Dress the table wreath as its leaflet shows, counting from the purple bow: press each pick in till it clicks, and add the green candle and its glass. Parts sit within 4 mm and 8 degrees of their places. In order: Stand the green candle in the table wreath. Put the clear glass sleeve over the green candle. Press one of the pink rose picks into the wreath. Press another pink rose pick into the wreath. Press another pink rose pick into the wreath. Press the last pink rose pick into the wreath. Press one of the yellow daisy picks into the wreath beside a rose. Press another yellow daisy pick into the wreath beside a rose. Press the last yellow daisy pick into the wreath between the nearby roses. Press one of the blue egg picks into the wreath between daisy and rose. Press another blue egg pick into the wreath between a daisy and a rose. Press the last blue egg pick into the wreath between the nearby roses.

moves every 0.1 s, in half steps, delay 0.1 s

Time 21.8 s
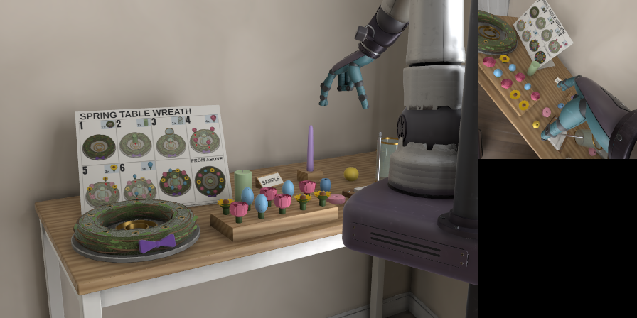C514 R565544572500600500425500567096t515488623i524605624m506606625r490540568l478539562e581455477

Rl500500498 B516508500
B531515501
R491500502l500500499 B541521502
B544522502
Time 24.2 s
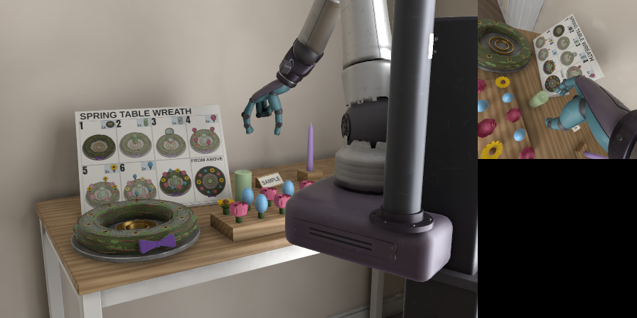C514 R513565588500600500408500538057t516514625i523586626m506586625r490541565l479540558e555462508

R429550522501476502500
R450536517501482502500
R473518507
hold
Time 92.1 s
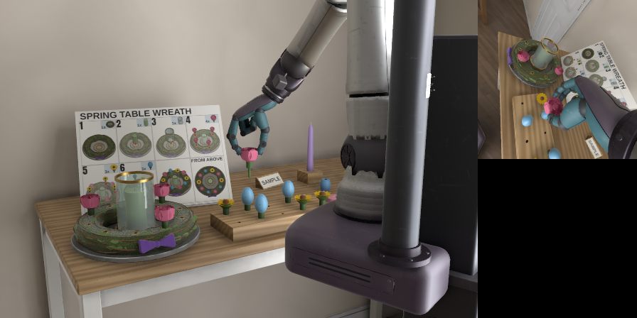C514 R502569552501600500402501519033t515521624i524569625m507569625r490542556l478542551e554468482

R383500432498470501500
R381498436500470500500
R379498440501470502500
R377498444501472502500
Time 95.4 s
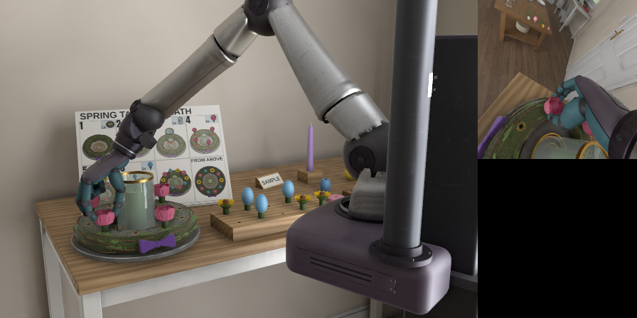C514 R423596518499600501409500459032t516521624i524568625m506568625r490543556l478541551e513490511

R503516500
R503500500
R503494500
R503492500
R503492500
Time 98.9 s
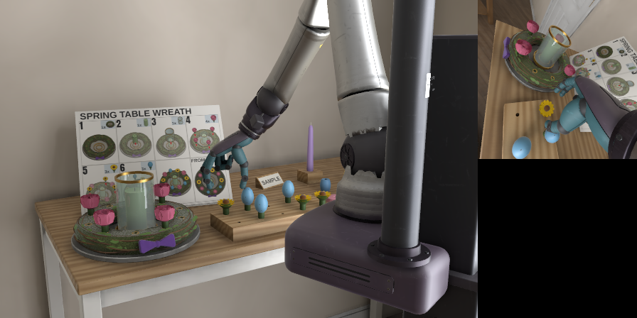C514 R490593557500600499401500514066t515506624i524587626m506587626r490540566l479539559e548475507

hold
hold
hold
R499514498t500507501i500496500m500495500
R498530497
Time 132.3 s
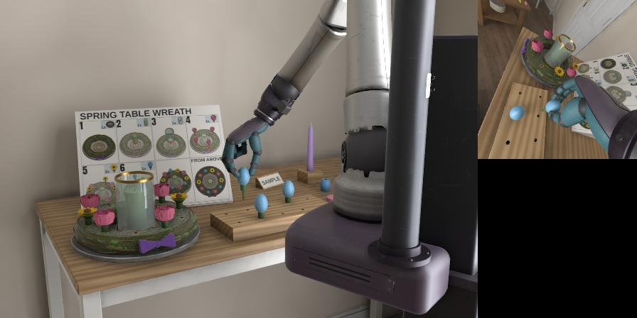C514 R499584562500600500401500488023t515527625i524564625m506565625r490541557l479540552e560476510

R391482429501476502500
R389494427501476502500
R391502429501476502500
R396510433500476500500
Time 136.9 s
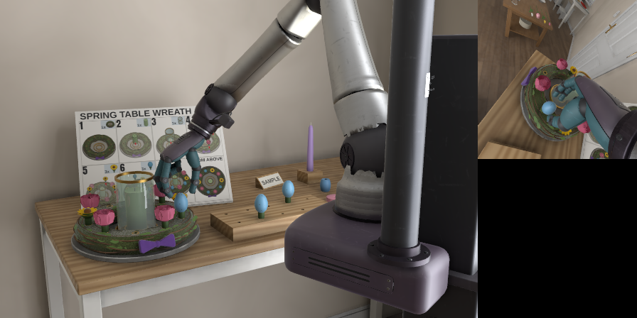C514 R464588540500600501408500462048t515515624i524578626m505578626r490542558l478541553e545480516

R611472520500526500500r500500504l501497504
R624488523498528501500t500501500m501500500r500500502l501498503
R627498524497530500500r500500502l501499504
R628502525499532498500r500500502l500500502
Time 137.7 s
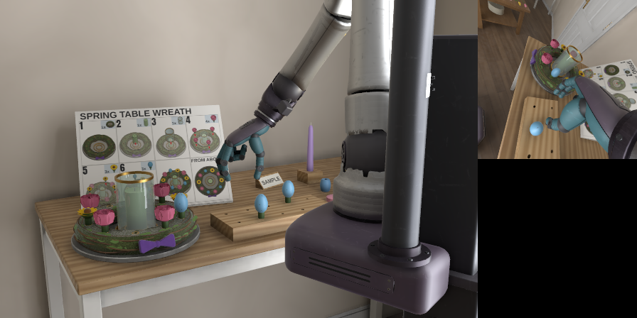C514 R502583547500600500400500494055t515512624i524582625m506582626r490541565l478539559e561471497

R539534506
R511526502
R503514500
hold
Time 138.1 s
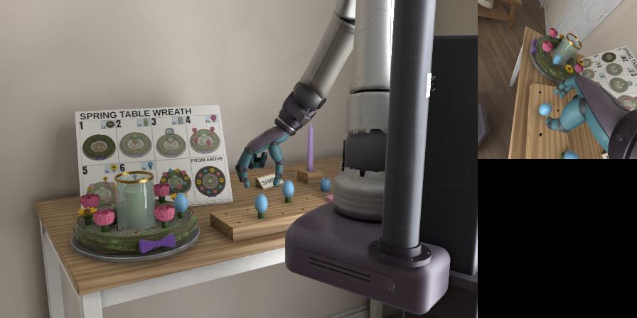C514 R512589549500600500400500501055t515512624i524582625m506582626r490540566l479539560e563471499

R502500499
hold
R500502497t500505500i500495500m500495500
R499518498
R499538498t500505500i500495500m500495500
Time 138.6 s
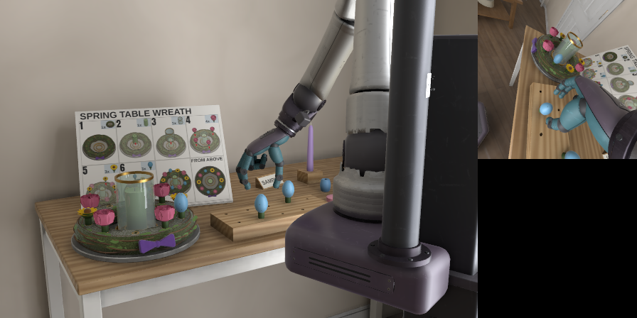C514 R512589549500600500400500501051t515514624i524580625m506579626r490540566l479539560e563472500

R499550498t500504500i500495500m500495500
R499550498t500504500i500495500m500495500
R500534500500502500500i500495500m500495500
Rt499504500i500495500m500495500
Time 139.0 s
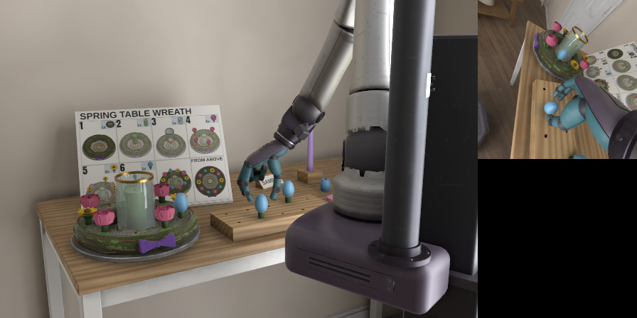C514 R511597549500600500400500501039t516519624i524573625m506573626r490540566l479539560e565474506

R502504499t499504500i500495500m500495500
Rt500504500i500495500m500495500
Rt500504500i500495500m500494500
Rt500504500i500495500m500494500
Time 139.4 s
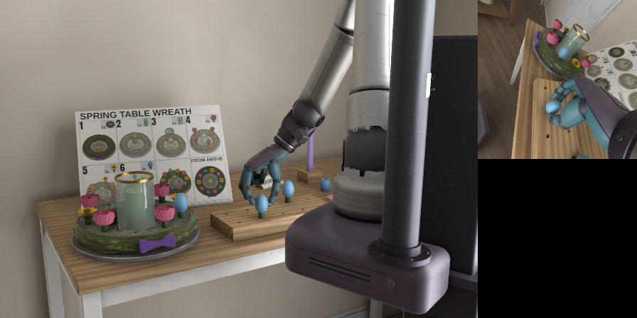C514 R511599549500600500400500502029t515523624i524567625m506567626r490540566l479539560e565475509

Rt500505500i500495500m500494500
Rt500499500i500495500m500500499
Rt500507498i499498499m500497498r500500499l500500499
Rt501514496i499495498m500494497r500500497l500500497
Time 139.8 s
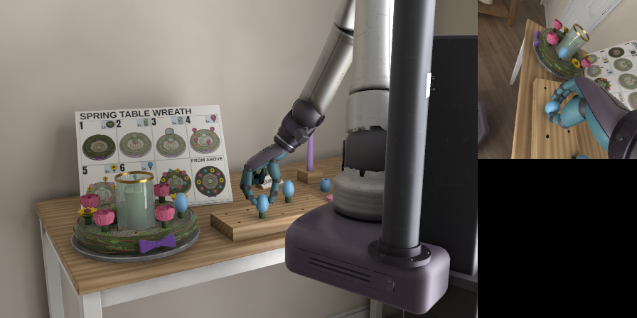C514 R511599549500600500400500502026t515523625i524563626m506564626r490540566l479539560e565475508

Ri499496498l501500497
Rr500500497
Rt501512498i499494499m499493498r500500497l501501497
R502496499
R502484499i499494498r500500497
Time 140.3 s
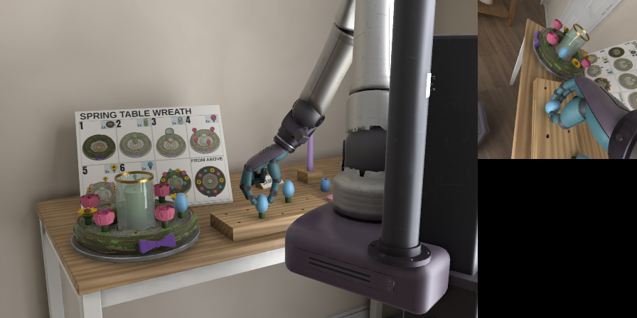C514 R511599549500600500400500502023t515526624i524564625m506564625r490540562l479540557e565475509

R502470499r500500497l500500498
R500458500
R500450500t501512497r500501497l500500498
R497434500
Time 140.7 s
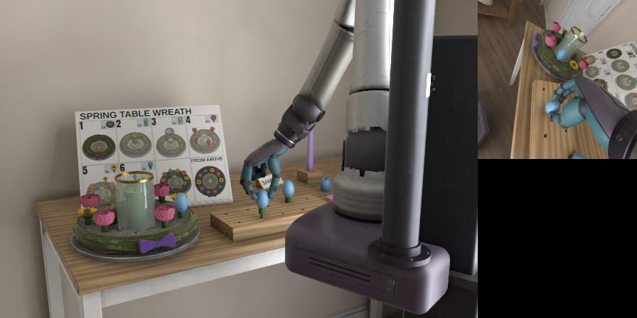C514 R511595549500600500400500502023t515526624i524563625m506563625r491540559l479540554e564474505

R492416503l500501498
R474402509
R454398519r499501499
R427412529500498500500
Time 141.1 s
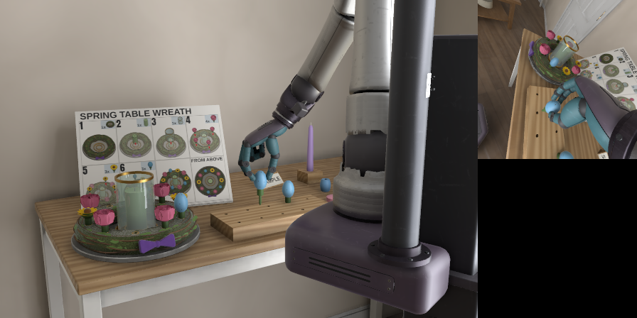C514 R510582550500600500400500502023t515526624i524564625m506563625r491541557l479541552e562470494

R407432539
R392458545500496500500r500502499
R384478548
R380490546
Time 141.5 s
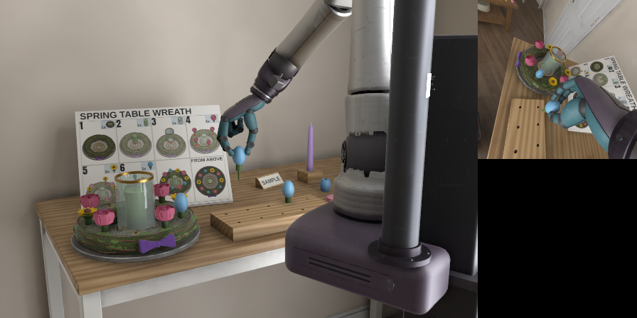C514 R495569556500600500400500501023t515526624i524564625m506563625r490542556l478541551e559470494

R378496543501498502500t501513497l500501500
R376498534t501515496i498493498m500493497
R374498528501496502500t501516496i498492498m500492497
R373498519t501517495
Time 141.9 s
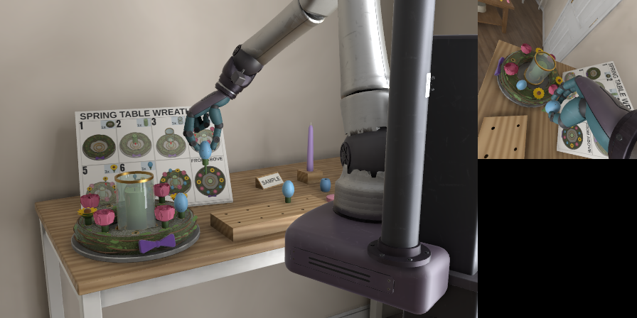C514 R474568563500600500400500499023t515526624i524564625m506563625r490543556l478542551e552475508

R372498512
R372498505501498502500
R372500498t501515496
R371502490501496502500t501516495i499491497
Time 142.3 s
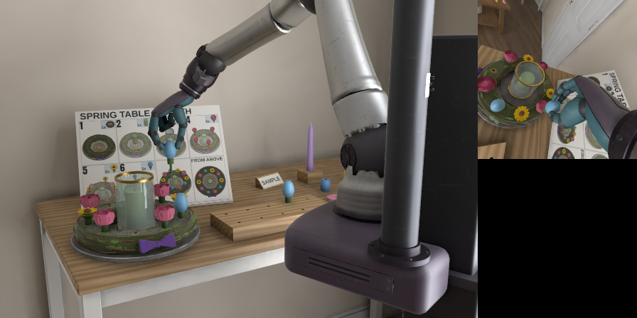C514 R452568566500600500400500497022t515526624i524564625m506564626r490543556l478542551e540481516

R373508486
R375520485500496500500
R383538486
R407562489
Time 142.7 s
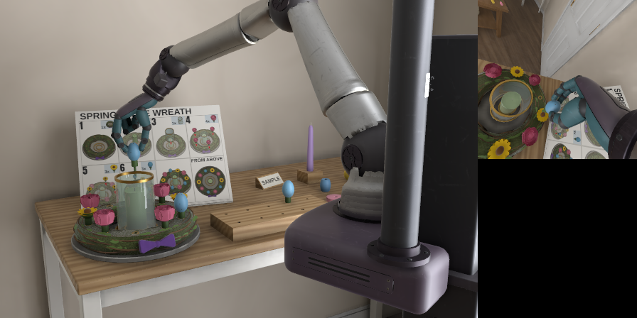C514 R429569565500600500400500495022t515526624i524563625m506563626r490543556l478542551e525490521

R434578491
R466574495
R486556498t501514497i499493498m500493497
R499532498t501511498i499495499m500494498
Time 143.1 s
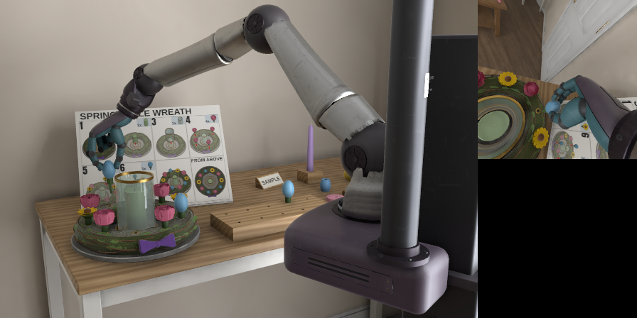C514 R416581563501600499400501495022t515526624i524563625m506563626r490543556l478542551e514500524

R503512500501500502500
R503502500
Ri499494498
hold
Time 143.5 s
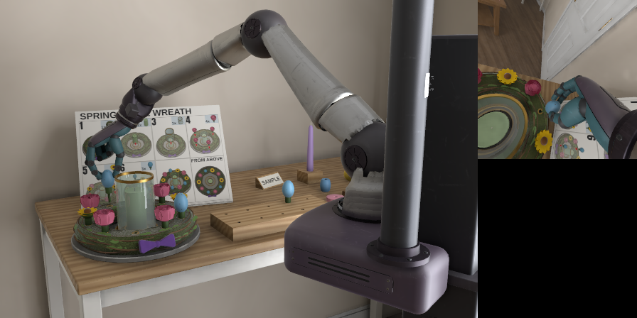C514 R415585563500600500400500495023t515526624i524564626m506564626r490543556l478542551e513502525

Rt501514496i499493498m500492497
R502502499t502523493i498489496m500489495r500500501
R502506496t503525492i498488496m500488495
R502516496t503526491i498486495m500486494
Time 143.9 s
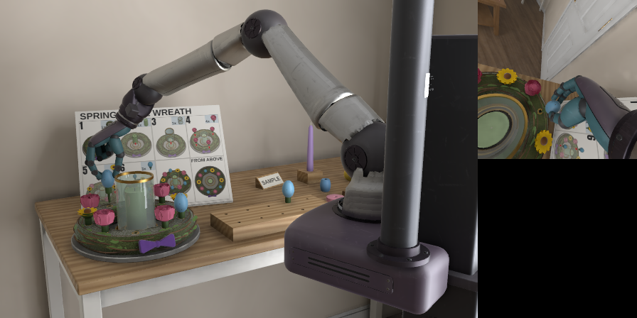C514 R415585563500600500400500495022t515526624i524563625m506563626r490543556l478542551e513502525

R502522496i498487496
R502532499r500500499
R503536500
R503540500
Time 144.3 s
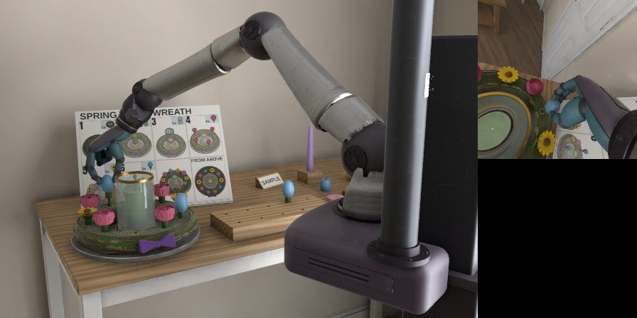C514 R415589563500600500400500495021t515527624i524563625m507563626r490543556l478542551e512503526

R503540500
R502540499
R503540498t503528490i497486495m499486494
R503540498t504532489i497485495m499484493
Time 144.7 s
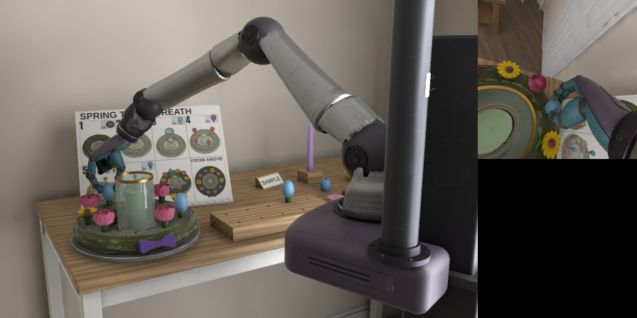C514 R415594563500600500400500495022t515526624i524563625m507563625r490543556l478542551e512505527

Rt504535486i497484494m499483492
Rt505537485i497483494
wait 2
R503518498
R502502499
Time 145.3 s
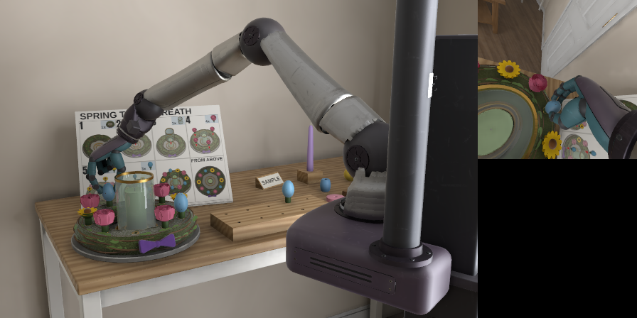C514 R415595563499600501400499495021t515526624i524562625m506562625r490543556l478542551e511506528

R502494499
R502490499
hold
hold
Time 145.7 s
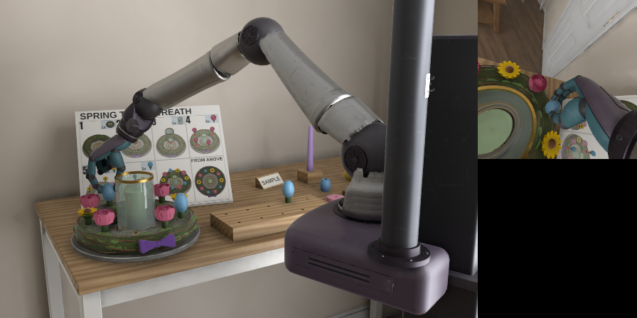C514 R415594563501600500400501495021t515526624i524562625m506562625r490543556l478542551e512505527

hold
R502490499
R502488499
Rm499481491
hold
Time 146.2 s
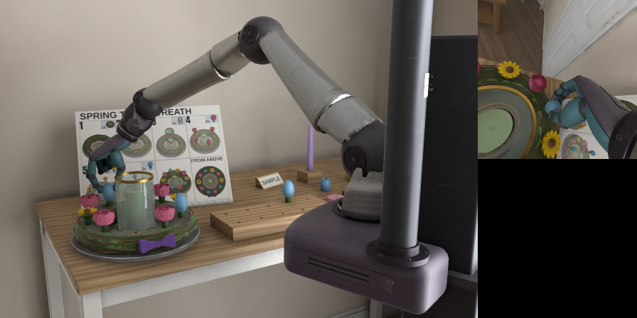C514 R415594563500600500400500495021t515527624i524562625m507563626r490543556l478542551e512505527

hold
R502492499t501519495i498491497m499490496
R502494499t499500500i500501500m499500500
Rt500498500i500502500m499502500
R502494499t500497500i500505500m500505500
R503482498t500491499i500511500m500512499r500499502l500499501
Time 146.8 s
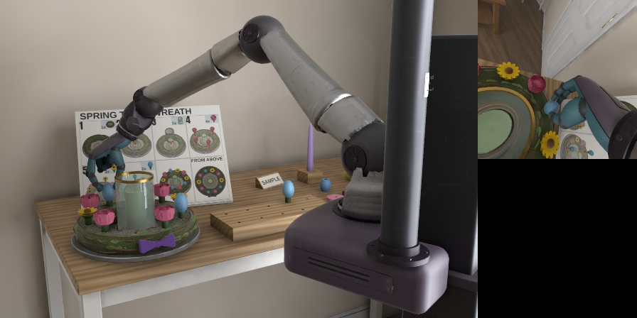C514 R415593563500600500400500495024t515524624i524563625m506564626r490543556l478542551e512504527

R507466500t501483499i500517500m500518499r500496504l501498505
R532448504500502500500t500488500m500514500r500499505l500499503e523464483
R560446508500504500500t500494500m500508500r500499503l501498505
R594456513500508500500t500501501r500501505l500499504
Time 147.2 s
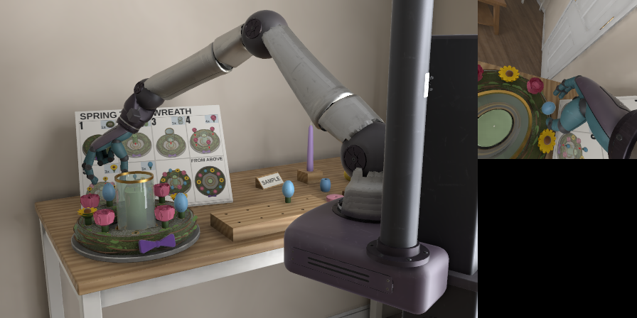C514 R417587563500600500400500495055t515510624i524580625m507581626r490541560l478541555e513502525

R615472515500510500500
R626488516500512500500l500500502
R629494517500512500500r500500502l501500501
R631498516499512498500
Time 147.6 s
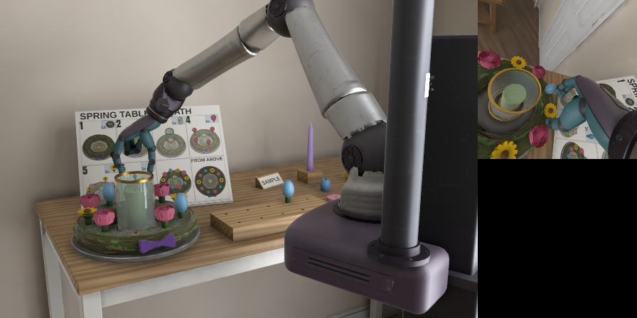C514 R436582566500600501400500501055t515512625i524581625m507582625r490541564l478539559e526491523

R631498516499512498500r500499501
R631498516499512498500r500499501l500500501
R629500517500510500500
R629500517500510500500
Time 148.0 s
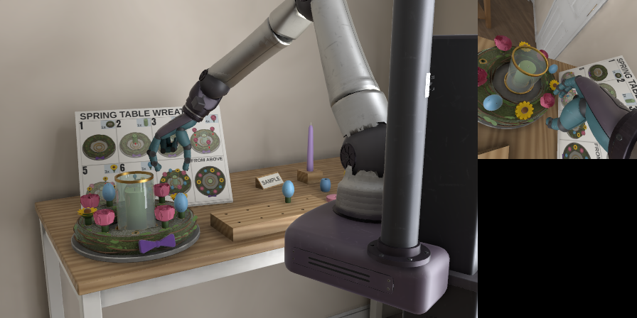C514 R458582569500600500400500508055t515512625i524581625m507582625r490540566l479539559e541484520

R630500518500510500500
R631498516500512500500
R631500516497512500500
R631500516499512498500
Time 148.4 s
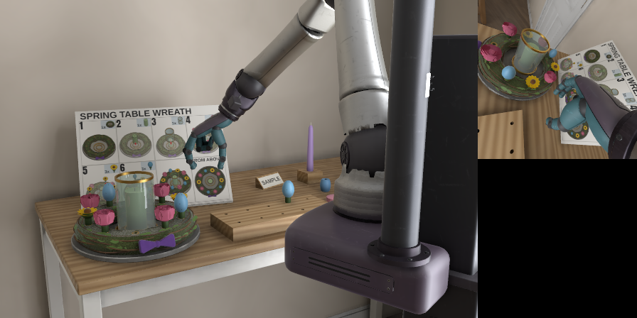C514 R480582572500600501401499515055t515512625i524581625m507582625r490540566l479539560e553480517

R629500517500512500500
R628500515500512500500
R628500515500512500500
R628504515499512498500
